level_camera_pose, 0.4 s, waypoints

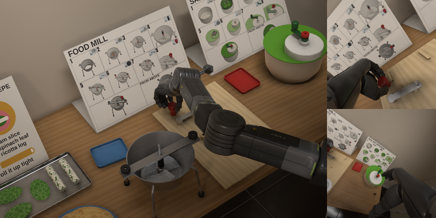R 458 907 1307, 0 100 0, -41 0 91, 96, tips 15 -12 123, 21 106 124, 4 106 125, -13 107 122, -28 104 102. L -45 1289 1344, 0 100 0, 58 0 -82, 27, tips 15 -24 124, 21 -65 126, 4 -66 126, -12 -60 121, -27 -62 110. Base. Camera 1350, -4 70 72, 100 6 0
R615727577500600500459500591096t500500500i500500500m500500500r500500500l500500500 L489822586500600500558500418027t500500500i500500500m500500500r500500500l500500500 B500500500

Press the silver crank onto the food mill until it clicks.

L489815586500600500558500418012t501490498i499508498m500504499
